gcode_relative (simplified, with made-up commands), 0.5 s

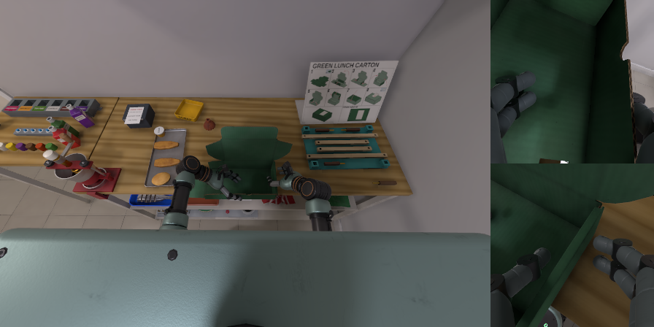R 432 -129 65, 56 38 -73, 57 -82 0, 45, tips 0 -32 145, 12 30 146, -12 30 147. L 379 36 38, -10 -76 -64, -95 -12 29, 81, tips 0 51 146, 12 -46 147, -12 -47 146. Base. Head 1 62. Camera 115 1 760, 47 0 -88, 1 -100 0

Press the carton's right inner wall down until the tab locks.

T1 G91 G1 X-16.3 Y8.1 Z43.7 A-0.6 B-1.8 C18.5 S72.0
T1 M100 (thumb) 0.0 -4.0 0.0
T1 M100 (index) 0.0 4.5 0.0
T1 M100 (middle) 0.0 4.1 0.0
T2 G91 G1 X-2.3 Y16.5 Z49.4 A-0.2 B0.0 C0.0 S106.1
T2 M100 (thumb) 0.0 15.7 1.3
T2 M100 (index) 0.0 -16.6 0.6
T2 M100 (middle) 0.0 -15.1 -0.1
